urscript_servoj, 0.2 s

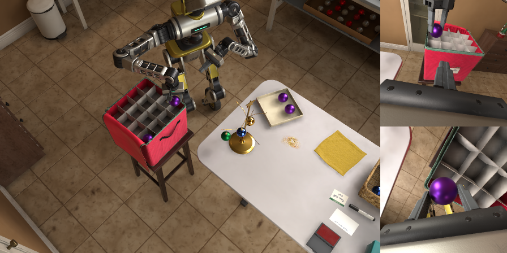R joints 121 63 -110 107 -75 94 62, 411 -303 1010, 0 0 -100, -35 -94 0, 59. L joints 30 17 -44 139 -133 67 4, 308 -91 1025, 25 -92 -31, -97 -26 0, 0. Torso joints 371. Base. Camera 1414 -634 2569, -46 19 -87, 43 90 -3
servoj([2.1081, 1.1022, -1.9207, 1.8604, -1.3067, 1.6332, 1.0865]) # right
rq_move(119) # right
servoj([0.5304, 0.2892, -0.7688, 2.4274, -2.3218, 1.1697, 0.0726]) # left
rq_move(255) # left
set_torso([0.371])
set_base([0.000, 0.000, 0.0000])

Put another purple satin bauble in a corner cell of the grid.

servoj([2.0746, 1.1049, -1.9306, 1.8751, -1.3320, 1.5969, 1.0948]) # right
rq_move(126) # right
servoj([0.5311, 0.2887, -0.7688, 2.4260, -2.3212, 1.1696, 0.0723]) # left
set_base([0.000, 0.000, 0.0001])
